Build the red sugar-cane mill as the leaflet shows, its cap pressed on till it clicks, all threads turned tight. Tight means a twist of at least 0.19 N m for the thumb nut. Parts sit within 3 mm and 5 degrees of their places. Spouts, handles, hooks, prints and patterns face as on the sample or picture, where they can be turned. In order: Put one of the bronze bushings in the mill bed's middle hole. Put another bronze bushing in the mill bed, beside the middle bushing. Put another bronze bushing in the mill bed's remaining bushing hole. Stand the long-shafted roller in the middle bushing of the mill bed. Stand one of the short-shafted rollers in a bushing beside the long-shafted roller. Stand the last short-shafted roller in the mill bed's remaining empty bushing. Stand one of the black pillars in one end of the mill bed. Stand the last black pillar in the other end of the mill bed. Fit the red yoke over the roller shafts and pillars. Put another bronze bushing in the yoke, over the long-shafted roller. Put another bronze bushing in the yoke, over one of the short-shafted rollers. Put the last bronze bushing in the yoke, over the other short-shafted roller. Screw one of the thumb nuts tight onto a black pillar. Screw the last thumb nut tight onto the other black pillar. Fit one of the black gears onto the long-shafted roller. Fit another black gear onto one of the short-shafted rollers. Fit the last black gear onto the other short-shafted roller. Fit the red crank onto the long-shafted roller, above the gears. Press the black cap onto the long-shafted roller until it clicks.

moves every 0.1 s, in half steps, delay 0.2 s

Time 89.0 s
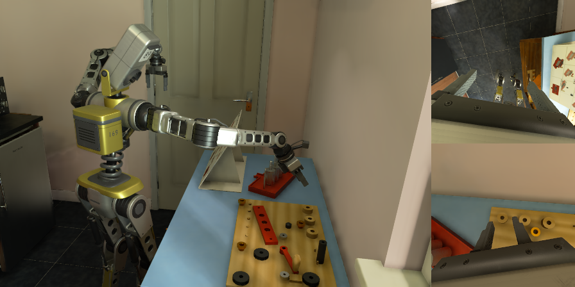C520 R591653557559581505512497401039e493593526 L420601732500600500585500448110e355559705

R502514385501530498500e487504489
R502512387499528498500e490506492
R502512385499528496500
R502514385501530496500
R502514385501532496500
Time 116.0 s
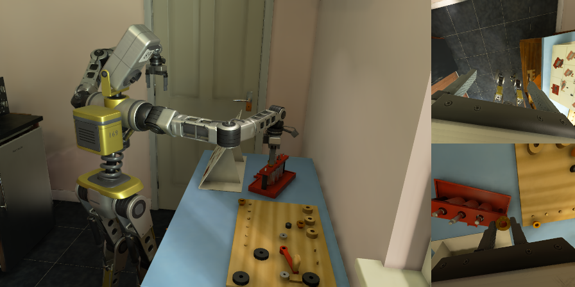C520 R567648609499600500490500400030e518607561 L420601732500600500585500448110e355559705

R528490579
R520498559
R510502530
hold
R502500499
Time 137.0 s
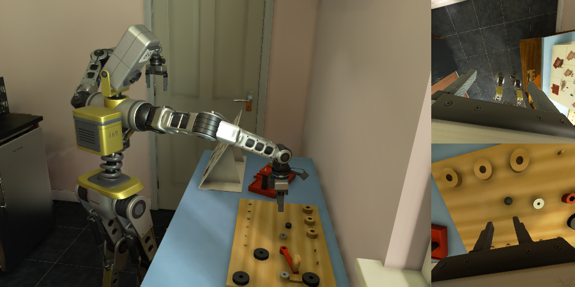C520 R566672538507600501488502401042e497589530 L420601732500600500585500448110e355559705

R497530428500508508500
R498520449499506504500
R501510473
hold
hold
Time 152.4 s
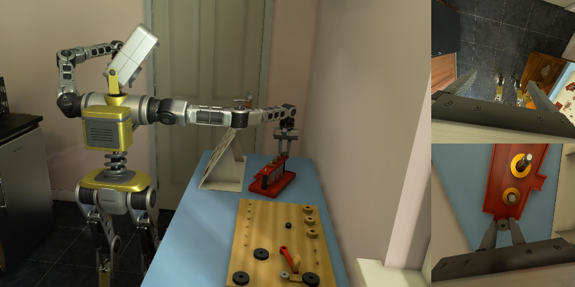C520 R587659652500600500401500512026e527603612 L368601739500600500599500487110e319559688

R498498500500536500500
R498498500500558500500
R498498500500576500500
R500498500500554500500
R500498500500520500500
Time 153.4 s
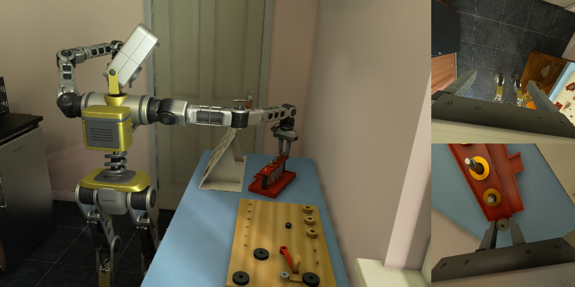C520 R587659652500600500415500553036e527603612 L368601739500600500599500487110e319559688

R500502500500390500500
R500502500500390500500
R500500498500390500500
R500500500500390500500
R500500500500390500500
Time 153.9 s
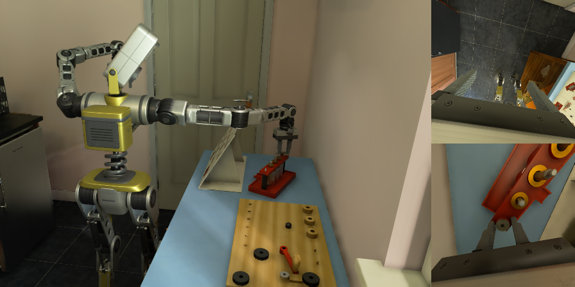C520 R587659652500600500411500454034e527603612 L368601739500600500599500487110e319559688

R500500500500390500500
R500500500500390500500
R500500500500390500500
R502500500500390500500
R502500500500390500500
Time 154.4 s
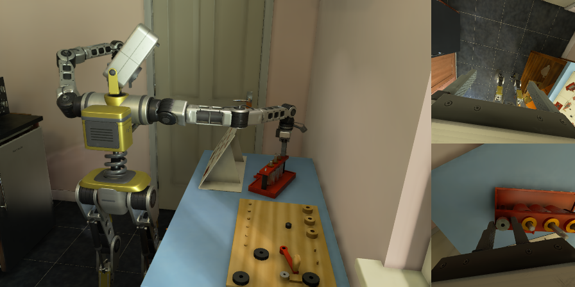C520 R586659652500600500495500400034e527603612 L368601739500600500599500487110e319559688

R500500500500390500500
R500500500500390500500
R500500500500390502500
R500500500500390502500
R500500500502390500500
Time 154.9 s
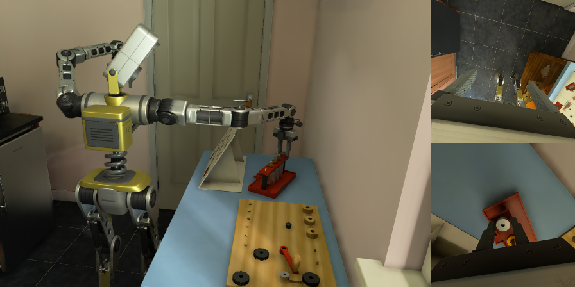C520 R587659652500600500584500445034e527603612 L368601739500600500599500487110e319559688

R500500500502390500500
R500500500500390500500
R500500500500390500500
R500500500500390500500
R500500500500390500500
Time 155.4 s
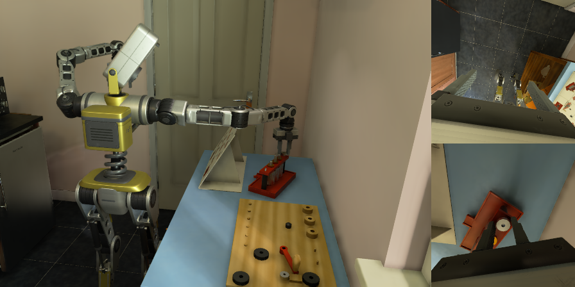C520 R587659652500600500590500544034e527603612 L368601739500600500599500487110e319559688

R500500500500390500500
R500500500500390500500
R500500500500390500500
R500500500500390500500
R500498500500398500500
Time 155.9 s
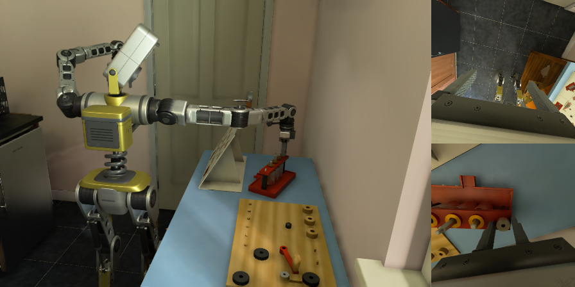C520 R587659652500600500507500600034e527603612 L368601739500600500599500487110e319559688

R500498500500436500500
R500500500
R500500500500496500500
hold
R500500500
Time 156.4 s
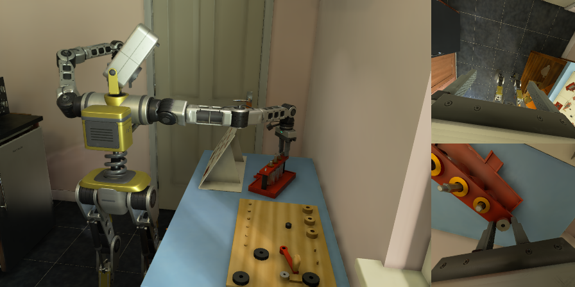C520 R587659652500600500458500591034e527602612 L368601739500600500599500487110e319559688

R500500500500508500485
R500500500500548500500
R500500500500588500500
R500500500500606500500
R500500500500604500500
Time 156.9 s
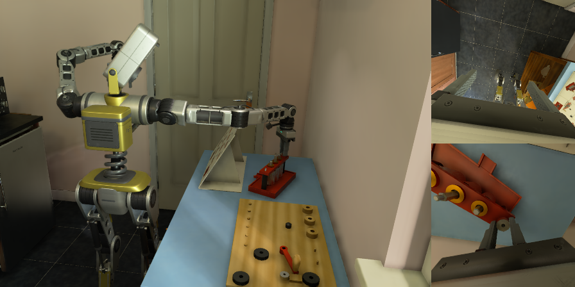C520 R587659652500600500491500600026e527602612 L368601739500600500599500487110e319559688

R500500500500580500500
R500500500500552500500
R500500500500538500500
R500500500500486500500
hold
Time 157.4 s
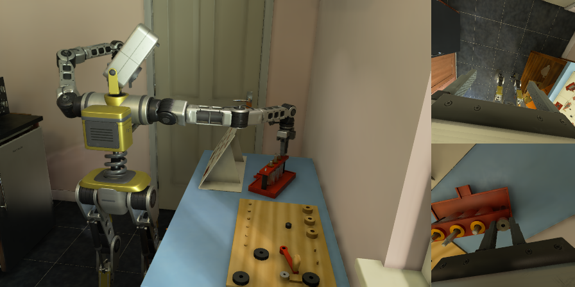C520 R587659652500600500556500583026e527603612 L368601739500600500599500487110e319559688

hold
hold
hold
R500500500500516500500
R500500500500528500500
R500500500500520500500
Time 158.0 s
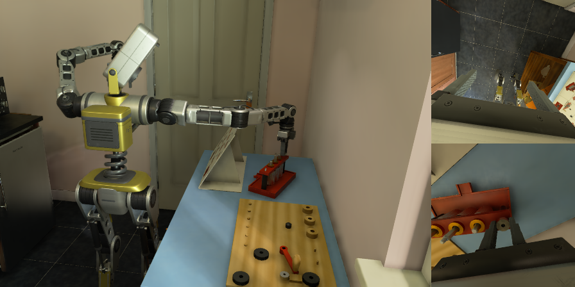C520 R587659652500600500546500589026e527603612 L368601739500600500599500487110e319559688

hold
R500500500500502500500
hold
hold
R500500500500518500500
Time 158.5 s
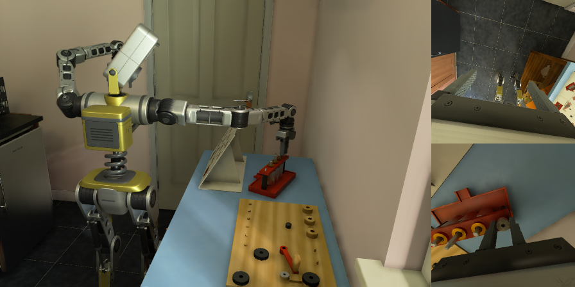C520 R587659652500600500557500582026e527603612 L368601739500600500599500487110e319559688

R500500500500534500500
R500500500500526500500
R500500500500510500500
hold
hold
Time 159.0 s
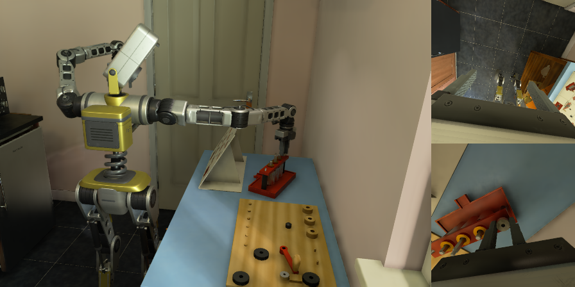C520 R587659652500600500570500571026e527603612 L368601739500600500599500487110e319559688

R500500500500542500500
R500500500500586500500
R500500500500600500500
R500500500500600500500
R500500500500602500500
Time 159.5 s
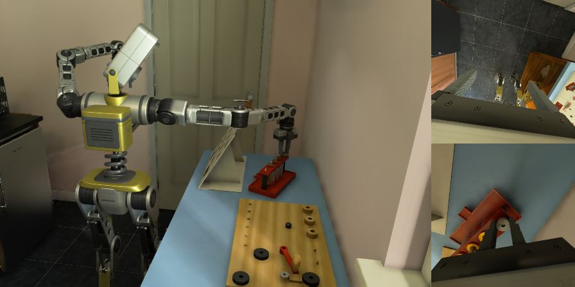C520 R587659652500600500596500529026e527603612 L368601739500600500599500487110e319559688

R500500500500602500500
R500500500500602500500
R500500500500602500500
R498500500500602500500
R498500500500602500500
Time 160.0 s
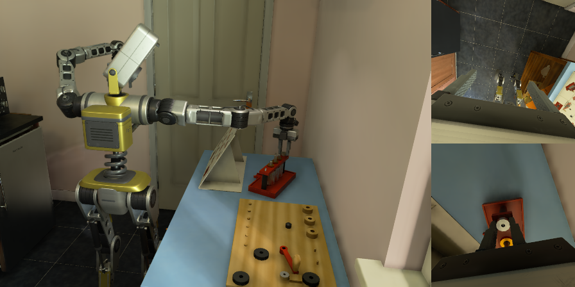C520 R587659652500600500578500438026e527603612 L368601739500600500599500487110e319559688

R498500500500602500500
R498500500500602500500
R498500500500600500500
R498500500500600500500
R498500500500602500500
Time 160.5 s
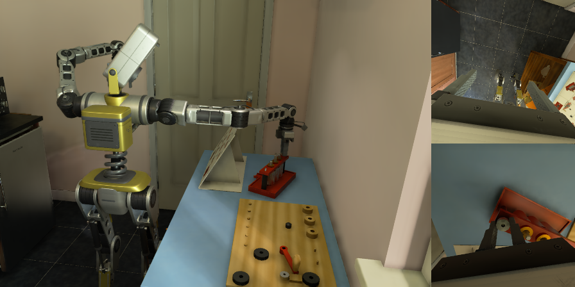C520 R587659652500600500494500400026e527602611 L368601739500600500599500487110e319559688

R498500500500598502500
R498500500500574502500
R498500500500548500500
R498500500500536500504
R498500500500532500500
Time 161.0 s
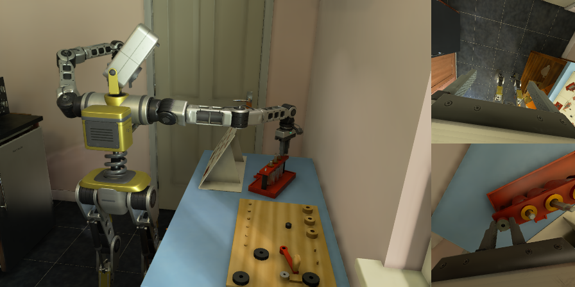C520 R587659652500600500427500432026e527602612 L368601739500600500599500487110e319559688

R500500500500532500500
R500500500500538502500
R500500500500562500500
R500500500500588500500
R500500500500600500500
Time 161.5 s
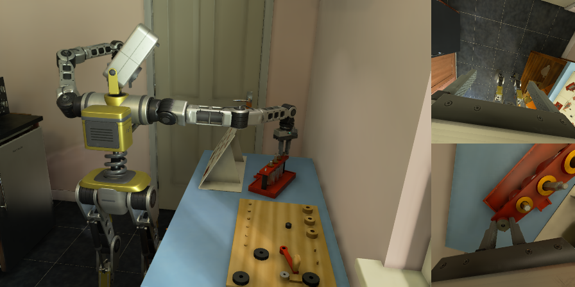C520 R587659652500600500406500467026e527603612 L368601739500600500599500487110e319559688

R500500500500596500500
R500500500500572500500
R500500500500548500500
R500500500500536500500
R500500500500534500500
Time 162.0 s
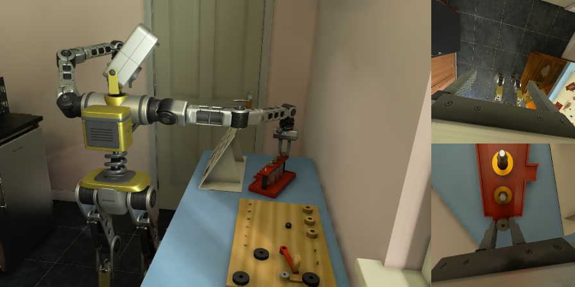C520 R587659652500600500408500540026e527603612 L368601739500600500599500487110e319559688

R500500500500534500500
R500500500500530500500
R500500500500518500500
hold
hold
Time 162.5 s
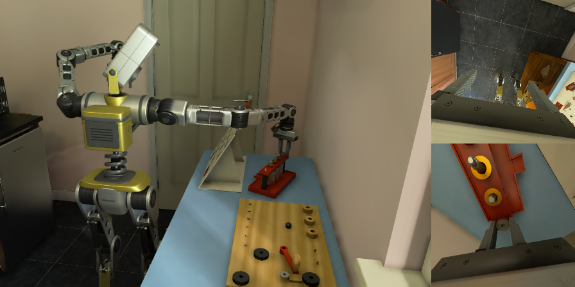C520 R587659652500600500422500563026e527603612 L368601739500600500599500487110e319559688

R500500500500454500510
R500500500500408500508
R500500500500392500500
R500500500500390500500
R500500500500390500500
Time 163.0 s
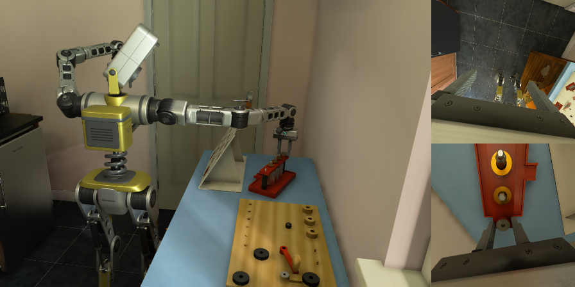C520 R587659652500600500401500514034e527603612 L368601739500600500599500487110e319559688

R500500500500390500500
R500500500500390500500
R500500500500390500500
R500500500500390500500
R500500500500390500500
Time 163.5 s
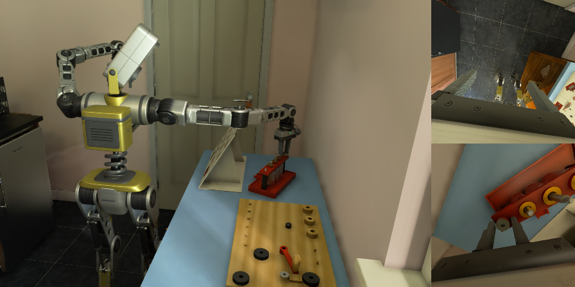C520 R587660652500600500438500422034e527603612 L368601739500600500599500487110e319559688

R500500500500390500500
R500500500500390500500
R502500500500390500500
R502500500500390500500
R500500500500390500500
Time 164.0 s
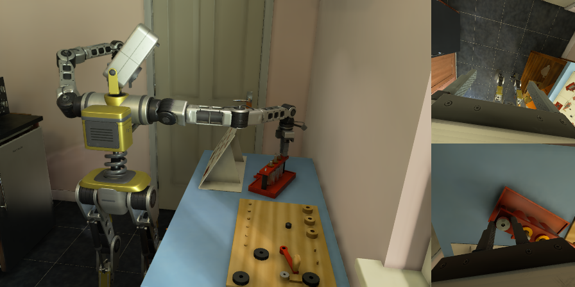C520 R587659652500600500536500407034e527603612 L368601739500600500599500487110e319559688

R498500500500390500500
R500500500500390500500
R500500500500390500500
R500500500500390500500
R500500500500390500500
